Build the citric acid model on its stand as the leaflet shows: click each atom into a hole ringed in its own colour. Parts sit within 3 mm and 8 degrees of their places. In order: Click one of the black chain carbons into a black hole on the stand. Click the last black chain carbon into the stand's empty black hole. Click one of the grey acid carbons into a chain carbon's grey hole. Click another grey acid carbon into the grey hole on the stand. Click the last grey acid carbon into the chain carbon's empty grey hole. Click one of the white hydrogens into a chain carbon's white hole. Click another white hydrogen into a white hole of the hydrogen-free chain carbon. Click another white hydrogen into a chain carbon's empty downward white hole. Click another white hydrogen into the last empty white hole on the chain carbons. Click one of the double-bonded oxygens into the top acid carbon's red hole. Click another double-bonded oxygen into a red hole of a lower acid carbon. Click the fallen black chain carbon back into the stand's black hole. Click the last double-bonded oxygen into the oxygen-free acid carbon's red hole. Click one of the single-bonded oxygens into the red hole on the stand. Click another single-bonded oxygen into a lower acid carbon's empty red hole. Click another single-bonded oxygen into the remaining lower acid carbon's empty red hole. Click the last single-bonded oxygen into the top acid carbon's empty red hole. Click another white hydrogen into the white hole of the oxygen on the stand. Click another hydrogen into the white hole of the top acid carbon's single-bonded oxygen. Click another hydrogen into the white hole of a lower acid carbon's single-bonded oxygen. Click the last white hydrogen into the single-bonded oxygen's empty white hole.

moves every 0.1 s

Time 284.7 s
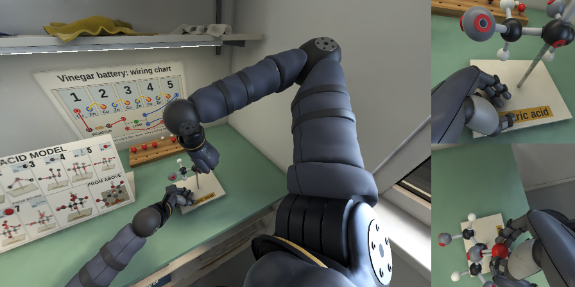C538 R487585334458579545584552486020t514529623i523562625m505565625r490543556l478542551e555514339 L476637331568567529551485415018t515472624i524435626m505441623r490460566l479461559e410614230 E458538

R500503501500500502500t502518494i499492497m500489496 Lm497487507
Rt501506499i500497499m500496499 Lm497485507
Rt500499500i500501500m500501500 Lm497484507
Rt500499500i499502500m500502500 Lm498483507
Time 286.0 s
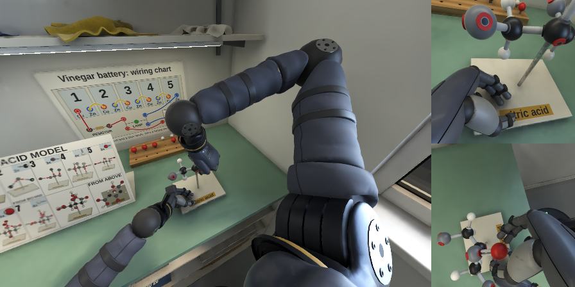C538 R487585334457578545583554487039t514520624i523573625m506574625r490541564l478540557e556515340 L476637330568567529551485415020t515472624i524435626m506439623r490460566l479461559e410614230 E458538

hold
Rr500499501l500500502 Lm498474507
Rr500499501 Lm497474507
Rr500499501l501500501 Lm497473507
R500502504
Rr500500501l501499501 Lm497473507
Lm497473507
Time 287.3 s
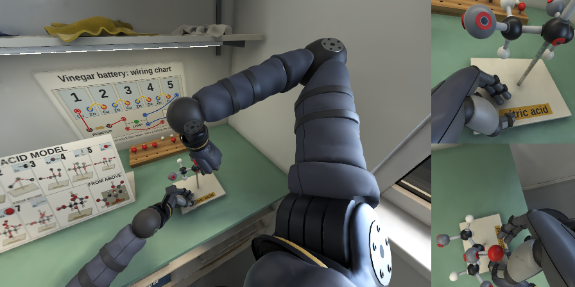C538 R489582333457578545583554486039t514520624i523573625m506574625r490540566l479539560e558515339 L476637330568567529551485415020t515472624i524435626m506437623r490460566l479461559e410614230 E458538

R505488497493503502500 Lm496471507
R501491499487507504500t501504501i500496501m500495500
R498492501482511506500
R495492502479513510500t500504500i500495500m500494500
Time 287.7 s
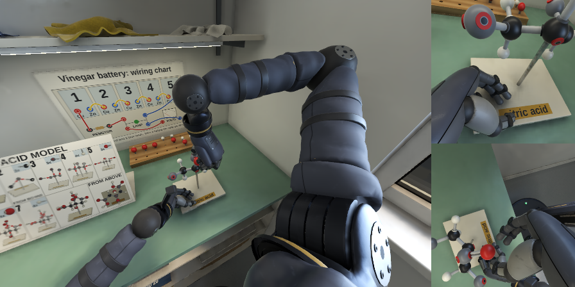C538 R490578331456582535578555469033t515522625i523571626m506570626r490540566l479539560e564518339 L476637330568567529551485415021t515472624i524435626m506437623r490460566l479461559e410614230 E458538

R492493502479515513500t500505500i500493500m500495500e520516500
R489495502480518514500t500505500i500493500m500495500e519514499
R487498502482520515500t500505500i500494500m500494500
R486501503484522514500t500505500i500493500m500494500 Lm497472507
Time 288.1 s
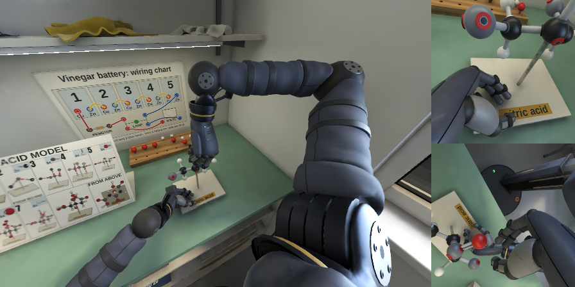C538 R485575329445580524549554432019t515528625i523562626m506563626r490540566l479539560e572525339 L476637330568567529551485415021t515472624i524435626m506437623r490460566l479461559e410614230 E458538

R486503505486524512500t500505500i500493500m500494500
R485505507488526509500t500505500m500495500
R485507508489527506500t500505500e505505500
R485508509489528503500t500502499i500499499
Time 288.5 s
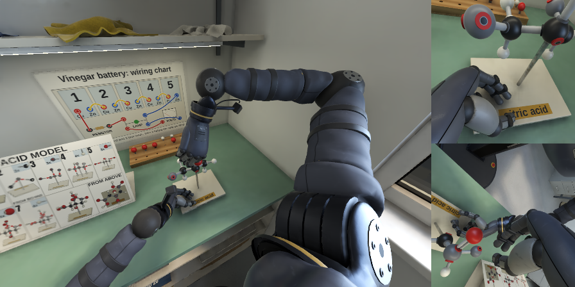C538 R479577331447578532511544411007t515534625i523556626m506557626r490540566l479539560e576530339 L476637330568567529551485415021t515472624i524435626m506437623r490460566l479461559e410614230 E458538

R486509510489528500500t501509497i499496498m500495498r500500499l500501499 Lm498471507
R487510511490527498500t500503500i500501500m500499500r499500500
R488510512491525496500m500501500
R490509511492522494500i501502501
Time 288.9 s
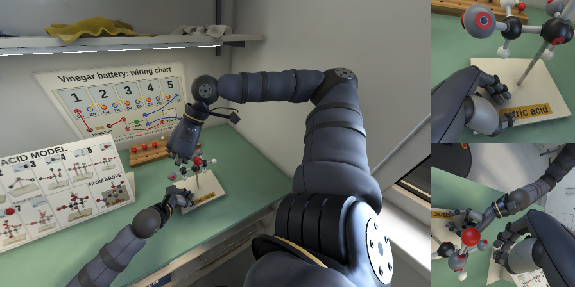C538 R474580334462584538479532408003t516538624i523556625m506555625r490540566l479540559e572528340 L476637330568567529551485415021t515472624i524435626m506437623r490460566l479461559e410614230 E458538

R492508510493518494500m500501500l500499501
R493506509495514496500r501500500
R495505507496510497500
R497504506497506498500
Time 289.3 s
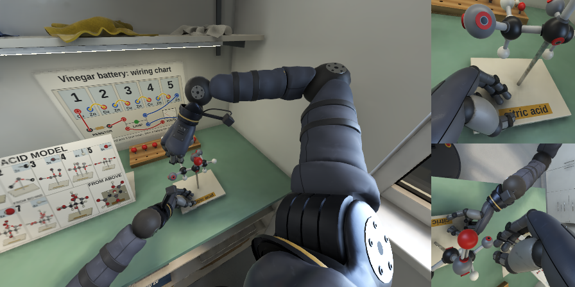C538 R472582337477590538460527412004t515538624i524556626m506556625r490540566l479539560e568526341 L476637330568567529551485415021t515472624i524435626m506437623r490460566l479461559e410614230 E458538

hold
R499502504
R499502504500500500500
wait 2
R500501507498503503500 L499511500498500500500m497472507e499500499
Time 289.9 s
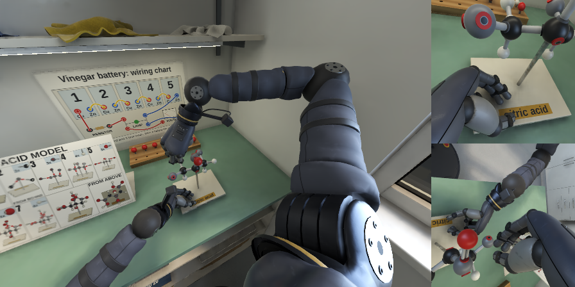C538 R472582337478590537459526413004t515538624i524556626m506556625r490540566l479539560e567526342 L476637330568567529551485415021t515472624i524435626m506436623r490460566l479461559e410614230 E458538

R502500510497507506500 L500501500500500500500e497499499
R504499513497512511500e525523497 L501494500502500501500
R504497514498515514500e530528495 L503489498504500504500t500496500i500505500m500495502
R505497515500520513500 L507485492508502509500t500495500i500506500m501512497
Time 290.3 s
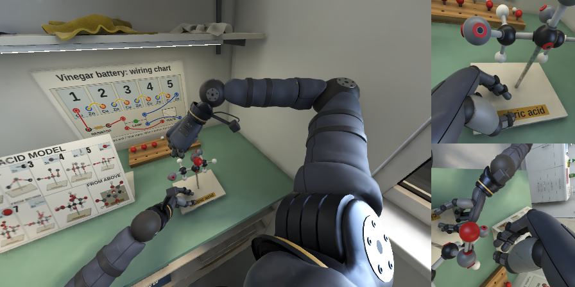C539 R473581341471587539439515422004t515538624i524556626m506556625r490540566l479539560e577534338 L477632327565569532551492414027t515470624i524437626m505418630r490460566l479461559e409613228 E458538

R504496513502524510500 L511481487513504514500i500506500m502517496
R502496510501526504500e507506497 L512477486516506519500t500496500i500505500m501513497
R499498510497527497500 L513473487517507523500m500509498
R497500511493527492500 L513471491517507525500t499497500m500507499e498490513
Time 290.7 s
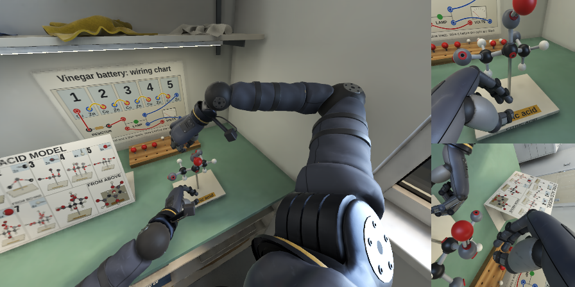C538 R475580347486587547414512451004t515538624i524556626m506556625r490540566l479539560e581536338 L482622323546577544540527412011t516466624i524443626m506435625r490460566l479461559e409613229 E458538

R496500512490525490500 L512470494516507526500t499497500m500506499
R496499510486523488500 L512468494516506526500m500505500
R497499509483521488500 L512467494516506526500m500505500
R497500509481518488500 L512467495516505526500m500499500e501481522
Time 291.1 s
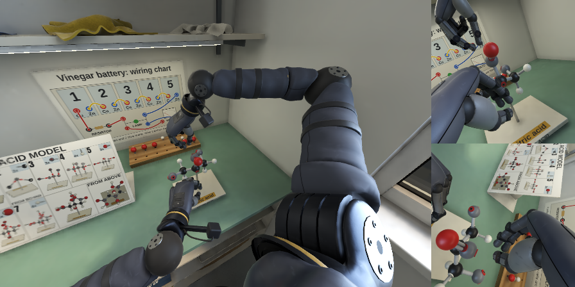C538 R474580351515595526405521478004t515538624i524556626m506556625r490540566l479539560e570528340 L486608321520577560515558420005t515463624i524444626m506442625r490460566l479461559e409607237 E458538

R497502510479516488500 L511467496516504526500t501493498i499504499m500502499r500500499l500500499e501478524
R498503510477513489500 L511467497516503526500t501500500i500500499m500502500r500500501l501500500e502477524
R499504509476511490500 L510468498516503526500i500499500e503475523
R500505507475509491500 L509469500516503526500t500503501r500500501l500500501e502473522
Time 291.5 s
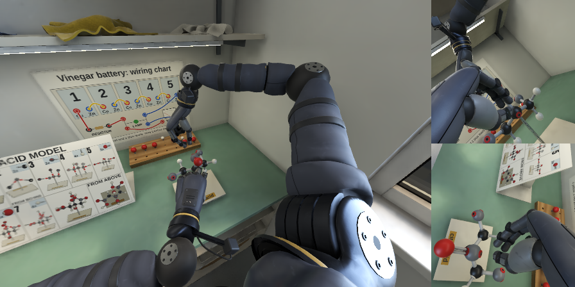C538 R474581353533594488406531487004t515538624i524556626m506556625r490540566l479539560e559526343 L489593320494563577484576437003t516462624i524444625m506443625r490460566l479461559e410597247 E458538

R501506506475507492500 L508472501515502526500e503472521
R501505505477505493500 L505476502514501524500e502474517
R502505504480504494500e483518508 L503481504512500521500e502484510
R502506502483502495500 L501488505509500517500e503498503
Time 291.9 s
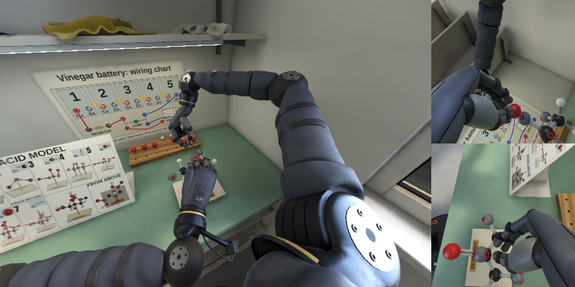C538 R475582354539582459408535483004t515538624i524556626m506556625r490540566l479539560e550532347 L491583322478544587459577451004t515463624i524443626m506443625r490460566l478461560e411587254 E458538

R502506500487502497500 L500493505506500514500e503507498
R503507496492501498500 L498500508503499509500e502512495
R505509493 L496505509502500504500e500509494
R504506495 L497504506
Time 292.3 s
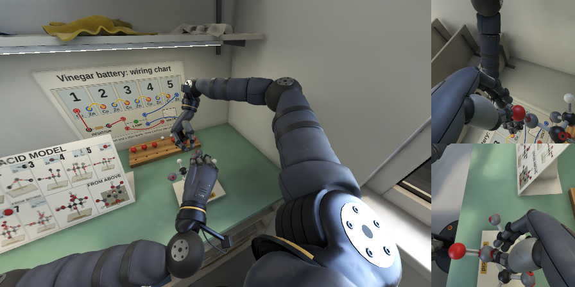C538 R477586352541575447409536480004t515538624i524556626m506556625r490540566l479539560e548536348 L490582326472535590448573456004t515463624i524443626m506443625r490460566l478461560e412590253 E458538

R502502498500500500500 L499502502
hold
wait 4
R500499498
R500499497
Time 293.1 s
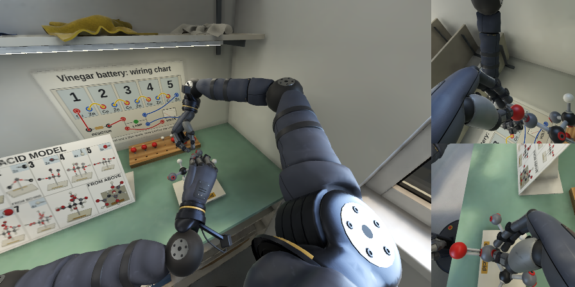C538 R477586351541575447409536480004t515538624i524556626m506556625r490540566l479539560e549536348 L490583326473535590448573456004t515463624i524443626m506443625r490460566l478461560e411590253 E458538

R500499498
hold
hold
R502504497 L498502502
